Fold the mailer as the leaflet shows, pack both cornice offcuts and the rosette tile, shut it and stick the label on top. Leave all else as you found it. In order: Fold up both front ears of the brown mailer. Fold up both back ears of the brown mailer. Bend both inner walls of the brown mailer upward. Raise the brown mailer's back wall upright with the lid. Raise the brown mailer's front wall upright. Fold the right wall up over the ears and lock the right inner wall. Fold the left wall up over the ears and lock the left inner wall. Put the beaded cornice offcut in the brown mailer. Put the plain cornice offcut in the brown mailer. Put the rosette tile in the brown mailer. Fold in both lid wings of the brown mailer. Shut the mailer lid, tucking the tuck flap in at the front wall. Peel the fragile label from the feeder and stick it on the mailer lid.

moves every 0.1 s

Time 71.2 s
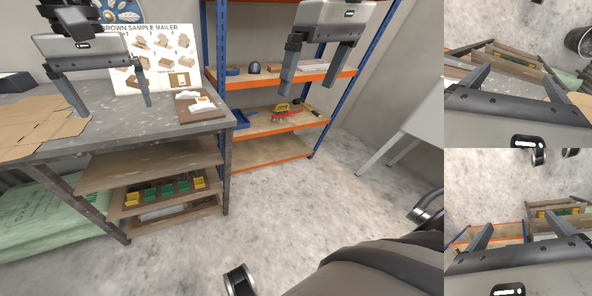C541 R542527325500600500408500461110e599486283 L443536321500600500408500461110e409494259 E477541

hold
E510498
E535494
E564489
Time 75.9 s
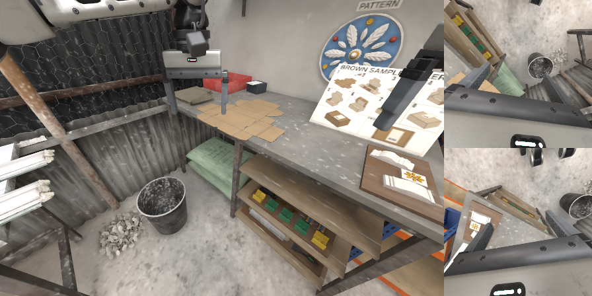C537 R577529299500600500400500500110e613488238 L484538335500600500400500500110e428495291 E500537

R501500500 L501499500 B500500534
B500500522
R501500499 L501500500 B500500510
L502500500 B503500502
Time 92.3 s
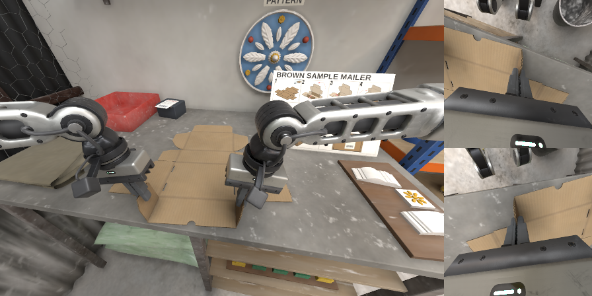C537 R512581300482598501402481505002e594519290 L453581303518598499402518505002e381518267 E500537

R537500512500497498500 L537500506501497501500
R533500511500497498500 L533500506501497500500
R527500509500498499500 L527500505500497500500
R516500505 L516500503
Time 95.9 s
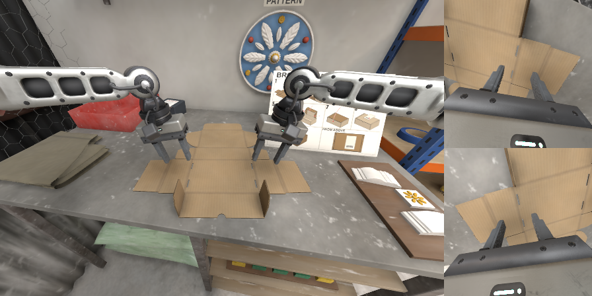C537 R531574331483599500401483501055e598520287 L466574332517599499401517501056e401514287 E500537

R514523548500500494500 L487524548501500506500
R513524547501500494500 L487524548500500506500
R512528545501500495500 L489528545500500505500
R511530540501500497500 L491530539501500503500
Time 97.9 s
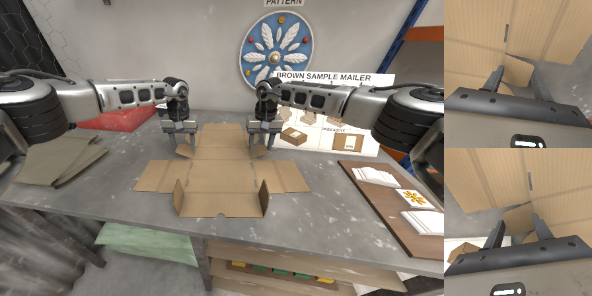C537 R534584359504600500400504502056e573525300 L463584359495600501400495500057e425521300 E500537

R508497499500499510500 L492497500500501489500
R514516500500500514500 L485516500500500486500
R510528500500500513500 L489528500500500487500
R501522500500500511500 L500522500499500489500
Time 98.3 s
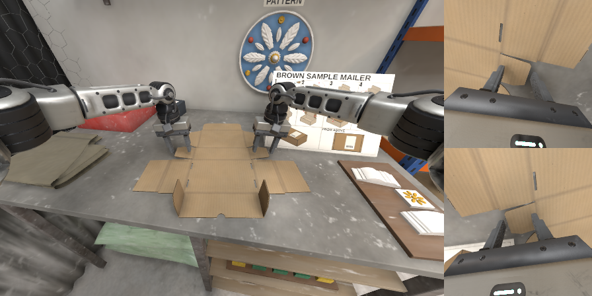C537 R538589358488599500401488501055e583529297 L459589359511599501401511501056e416525297 E500537

R492505500500500511500 L508505500500500490500
R490488500500500513500 L510488500500500487500e491500496
R490479501500500514500 L509479500500500486500e489498495
R484475501501500511500 L516475500500500488500e496495498
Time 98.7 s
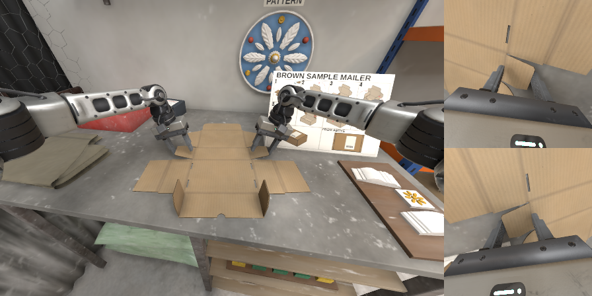C537 R535587358470595500405470501056e587531295 L462587359529596500404529500057e412527296 E500537

R476478500500500506500 L524479500
R472487500500500498500 L528488500500500502500
R473494500500500493500 L528494500500500508500
R478493500500500499500 L523494499500500501500
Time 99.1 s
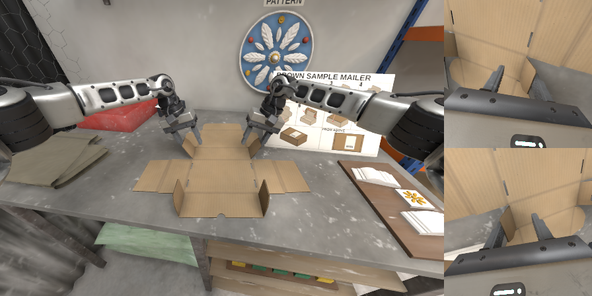C537 R524580358470595501405470501056e580528298 L473581359529596500404529500056e418524298 E500537

R483490500500500510500 L517490500500500489500
R483492500500500517500 L516492500500500483500
R481498500500500518492 L519497500500500482492
R482505500500500516500 L519505500500500484500
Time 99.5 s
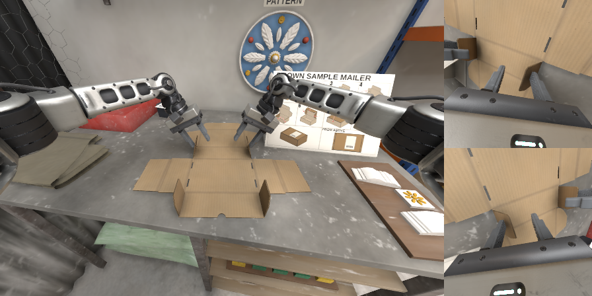C537 R517578358452588500412452501048e582532297 L481578359547588500412547501049e416527298 E500537

R484511500500500513492 L515511500500500487492
R488515500500500510500 L512516500500500490500
R491518501500500507500 L509518500500500493500
R494518501500500504500 L506518500500500496500
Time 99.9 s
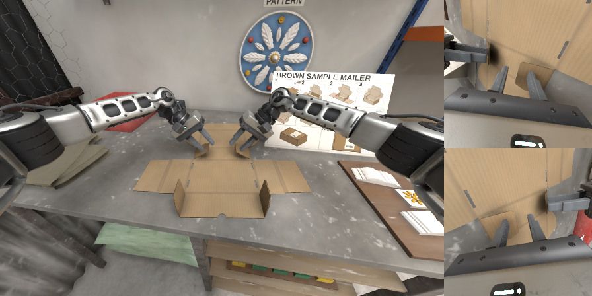C537 R511583358439579500421439501040e582539297 L486583359560580500420560500040e415535298 E500537

R495516500 L505516500
R497509500 L503510501
R500502500500500499500 L500503500500500501500
R508488500500500494500 L492487500500500506500
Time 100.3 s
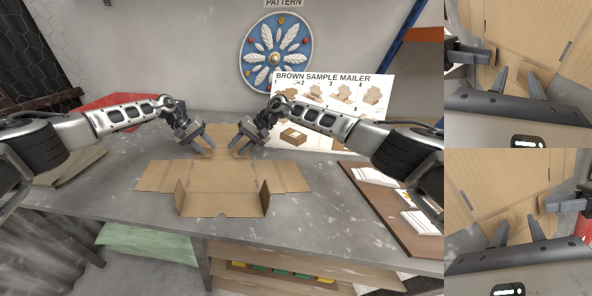C537 R510586359439579501421439501040e582541297 L487587359561579500421561501040e416537298 E500537

R519471499500500488510 L482470500500500512510
R525460495500500484500 L475460496500500516500e498463498
R528464490500500483500 L473464490500500517500e495464495
R529476480500500483500e514469491 L470476481500500517500e487469491
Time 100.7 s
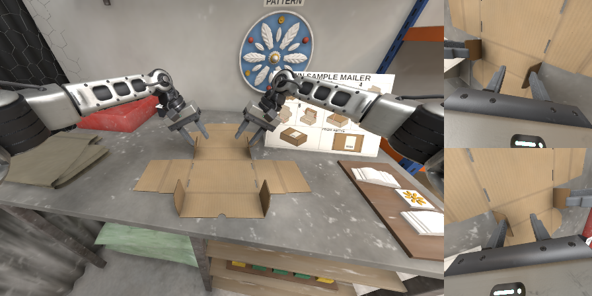C537 R519573357456590501410456500050e584528296 L478573357543590500410543501050e414523297 E500537

R531488472499500483500 L468487472500500517500
R534498468499500484500 L466498469500500516500
R536507470500500486500 L464507471500500514500
R538516475500500490500 L462516476499500510500
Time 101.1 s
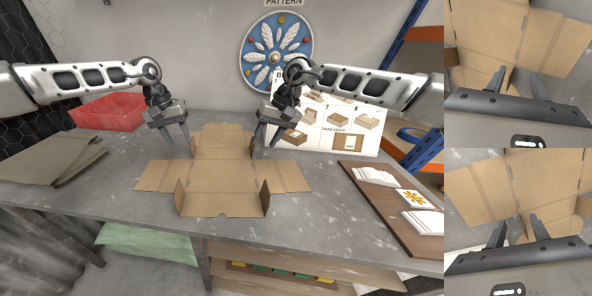C537 R534571344478598501402478501050e594521290 L463571345521598501402521501050e404516290 E500537

R539522480499500493500 L460521480499500507500
R540526483499500494500 L459525483499500506500
R540526484499500494500 L459526485500500506500e477506482
R540526484500500494500 L459526485500500506500e479506482
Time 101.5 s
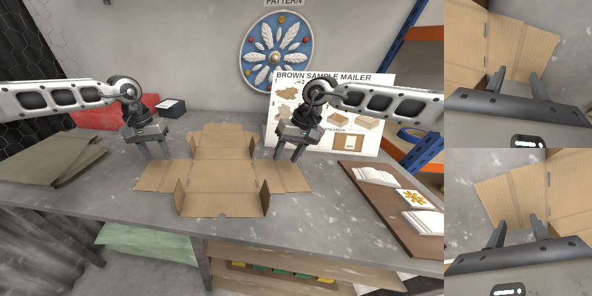C537 R551581336488599501401488501050e605524282 L446581337512599500401512500050e393518282 E500537

R537524485500500495500 L463523486500500505500e481506482
R523515490 L477515490500500503500
R508505497 L492505497
L499500500500500501500
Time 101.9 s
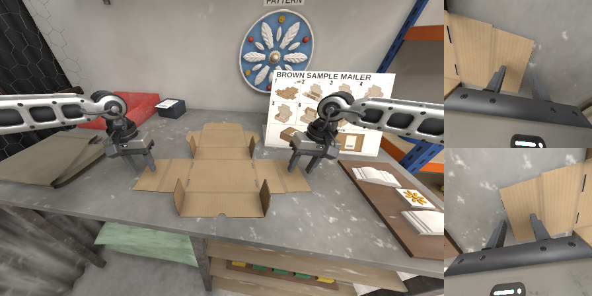C537 R561587332492600501400492501050e611527276 L436587333507600501400507500050e388520277 E500537

R500500501
R500501501500500499500 L500501500
R500508501499499499500 L501508501499500500500
R500514501499499499500 L502515501
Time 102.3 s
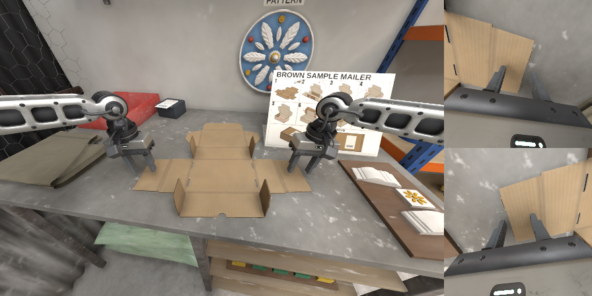C537 R561589332493600500400493501050e611527277 L436588333506600500400506500050e388520277 E500537

R499514501 L502514501
R498509501 L503509500
R495503500e497496503 L506504500
R491503500e496496504 L509502500
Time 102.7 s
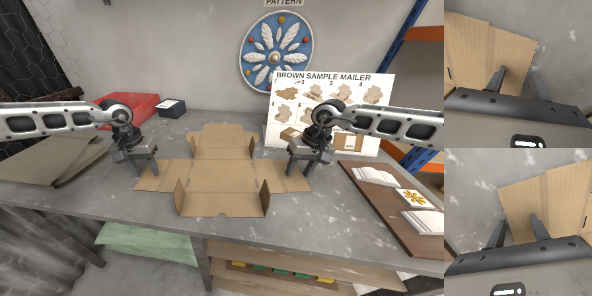C537 R561592333494600500400494501050e610528278 L437592333506600500400506500051e389522279 E500537

R491501500e496498504 L508500500
R494498500e498499502 L505497500
R494490500500500498500e497496503 L504489500500500501500
R492481500500500495500 L507481500500500504500
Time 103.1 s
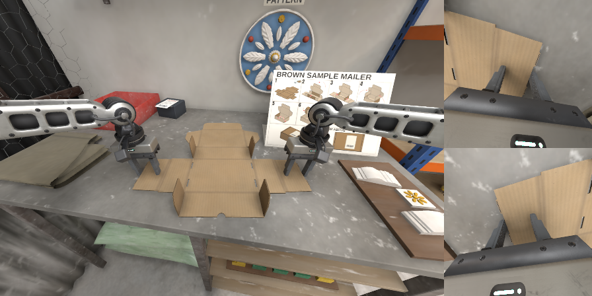C537 R559591332497600500400497501051e608526279 L438591333504600500400504500051e390521279 E500537

R488476500500499494500 L512477500500501507500
R483475500500499493500 L518475500500501508500
R479478500500499492500 L522478500500500508500
R479483500500499494500 L521483500500500506500
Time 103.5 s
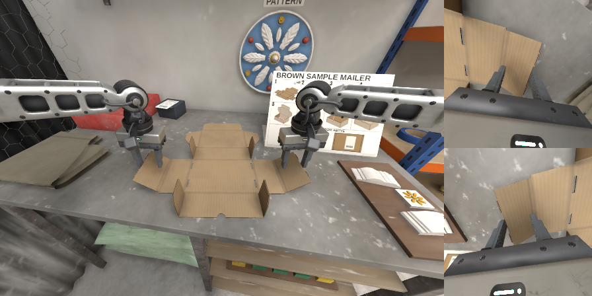C537 R555581333510600500400510501051e602521284 L443581333490600499400490500052e397515284 E500537

R492489500500500501500 L508489500500501499500
R508495500500500508500 L492495500500501492500
R520508500500500512500 L480508500500500488500
R523523500500500513500 L477523500500500486500
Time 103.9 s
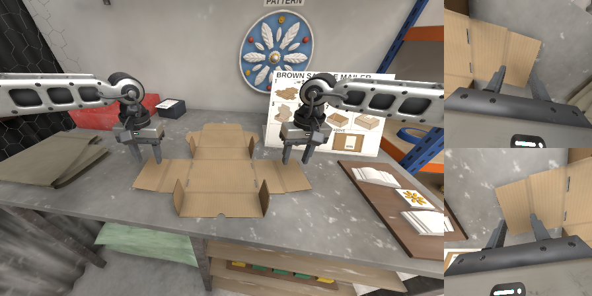C537 R556579333503600500400503501050e605522281 L441579333497600499400497501050e394516281 E500537

R518533500500500513500 L482533500500500487500
R509532500501500512500 L490533500500500488500
R499520500501500511500 L501520500500500489500
R491504500500500511500 L509504500500499489500
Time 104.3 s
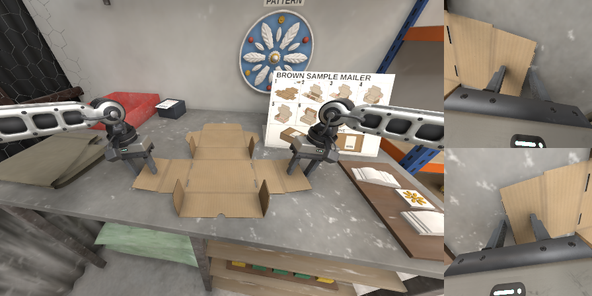C537 R561591332485599500401485500050e612529275 L436591333516599499401516501050e386524276 E500537

R489487500500500513500 L511487501501500488500
R489477500500500514500 L511476500500500486500
R483473500500500511500e501493498 L517473500500500489500e498494496
R475476500500500506500 L525476500500500494500e505490504
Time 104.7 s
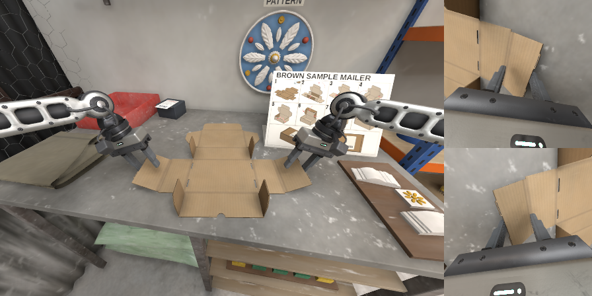C537 R556583333468595500405468501050e614529273 L442583333533595500405533500051e384524274 E500537

R470485500500499497500 L530485500500500502500e514487514
R473494500500499491474 L527494499500500509474e519487519
R492500500500500492500 L507500499500500508500
R513502500 L488501500
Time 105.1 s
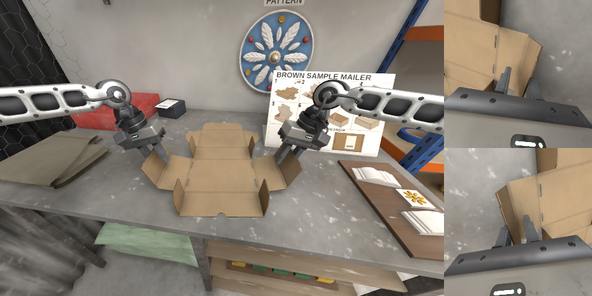C537 R547579332475597500403475500024e609525278 L450579333526597500403526500025e390520278 E500537

R515502500 L485501500
R506500500 L494501500
hold
R500500500500500500476 L500500500500500500475
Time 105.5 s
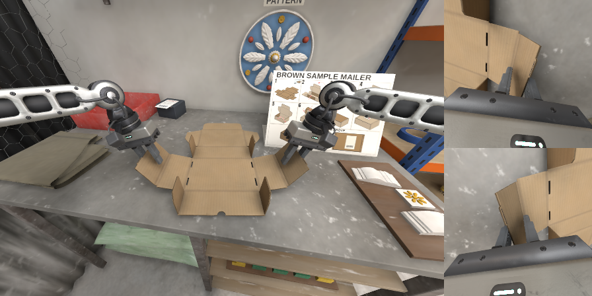C537 R551580332475597500403475500024e610525277 L447580333526597500403526500025e388520277 E500537

hold
hold
hold
hold
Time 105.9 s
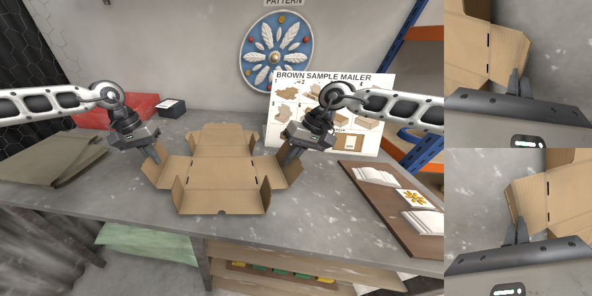C537 R549579332473596500404473500002e610526277 L448579333528596500404528501002e388521277 E500537

hold
R499493500500500492500 L501493501500500508500
R492485500500500487500 L508485501500500513500
R488482500500500485500 L512482500500500515500
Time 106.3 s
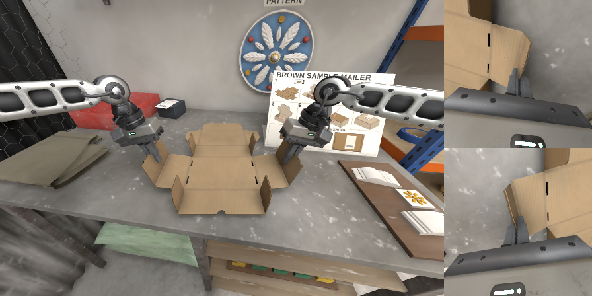C537 R548577332482598500402482501002e607523280 L449576333519598500402519501002e391517280 E500537

R485483500500499487500 L515483500500500513500
R482483501500499488500 L518484500500500512500
R479484500500499489500 L521484500500500512500
R477485500500500489500 L523485500500500511500
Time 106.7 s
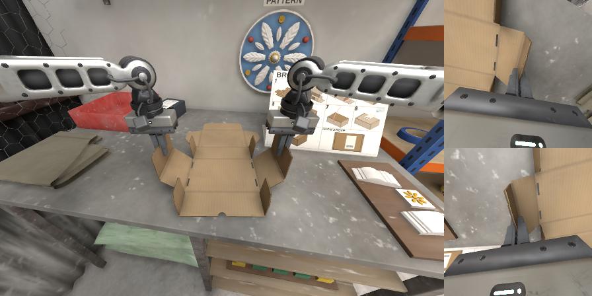C537 R541569333501600500400501500002e597516287 L456569333499600500400499501002e402510286 E500537

R475487500500500489500 L526486500500500511500
R472488500500500489500 L528488500500500510500e538484514
R472491500500499491500 L528491500500500509500
R482494500500499495500 L518495499500500505500
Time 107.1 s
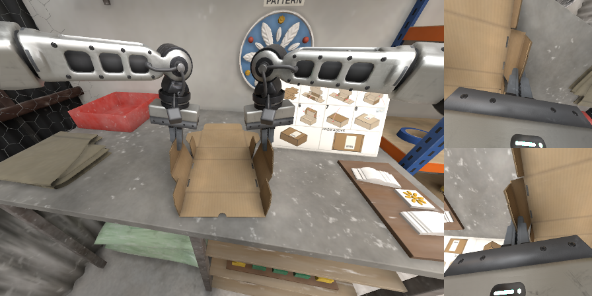C537 R530565333517599500401517501002e581511294 L467564333483599500401483501002e418504292 E500537

R494498500500500500540 L506498500500500501540
R505497500500500504540 L495497500500500496540
R511492500500500506540 L489492500500500493524
R512476500500500508500 L487476500500500492500
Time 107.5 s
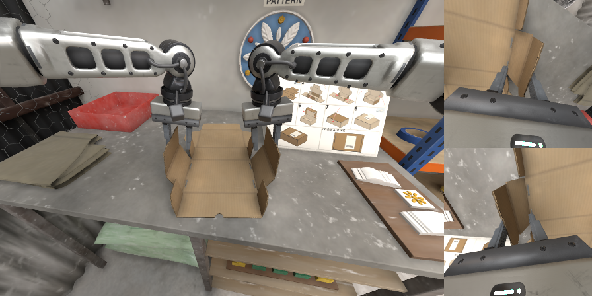C537 R530563333514599500401514500044e583510293 L467563333487599500401487501044e416504291 E500537

R507463499500500509526e514487488 L490463503500500492492
R487475496500500508500 L496474519500500493500
R466498493500500505500 L500497537499500495500
R458518493500500503500 L503515545499500496500
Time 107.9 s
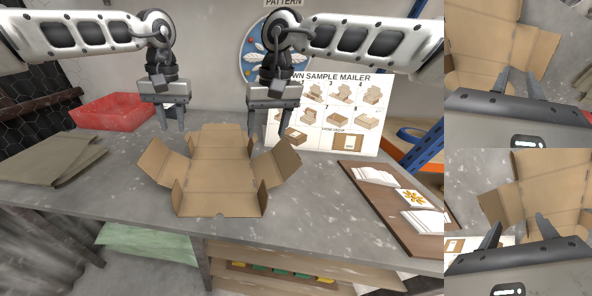C537 R525553331503600500400503500070e583507292 L464553341497600499400497501036e415504291 E500537

R463526493500500503500 L505522542500500497500
R473534495 L508529535
R481541498 L510536530500500500500
R486545500e491517508 L511540527499500500500
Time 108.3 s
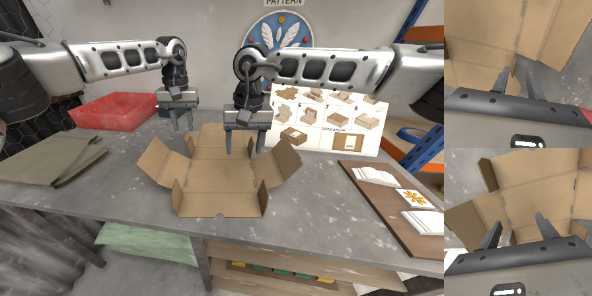C537 R513567329501600500400501501070e577513296 L467564356500600499400500501036e427512298 E500537

R488542500 L510538524
R493527499 L506524515
L502509505
hold
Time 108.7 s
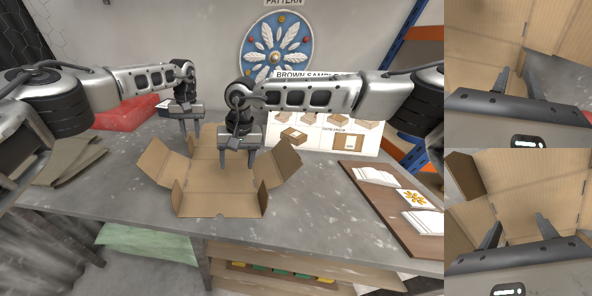C537 R510579329501600500400501500070e574518298 L470575363500600498400500501036e435519301 E500537

hold
hold
hold
R497505500 L497499500
R495512500 L495501500500499500495
